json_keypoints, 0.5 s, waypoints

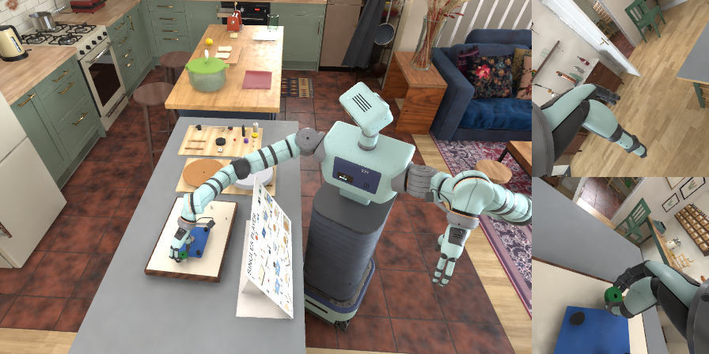R 698 -399 92, 1 -1 -100, 100 -7 1, 26, tips 13 19 104, 20 57 105, 5 58 105. L 496 332 391, 0 0 -100, -98 -20 0, 81, tips 13 10 103, 18 -89 104, 3 -90 105. Base. Camera 1104 210 1089, -62 -39 -68, -54 84 1
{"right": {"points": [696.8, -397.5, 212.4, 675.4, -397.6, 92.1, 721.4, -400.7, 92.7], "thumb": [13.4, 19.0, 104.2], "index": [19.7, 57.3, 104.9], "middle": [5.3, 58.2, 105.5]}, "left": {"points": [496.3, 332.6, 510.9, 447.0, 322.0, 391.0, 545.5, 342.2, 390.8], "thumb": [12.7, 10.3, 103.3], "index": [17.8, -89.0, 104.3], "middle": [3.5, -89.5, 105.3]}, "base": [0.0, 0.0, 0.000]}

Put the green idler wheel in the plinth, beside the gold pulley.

{"right": {"points": [696.4, -396.0, 204.0, 675.8, -397.6, 83.7, 720.7, -400.6, 84.4], "thumb": [13.2, 18.9, 104.2]}, "left": {"points": [496.0, 332.3, 511.1, 446.8, 321.8, 391.1, 545.3, 342.0, 391.1]}, "base": [0.0, 0.0, 0.001]}
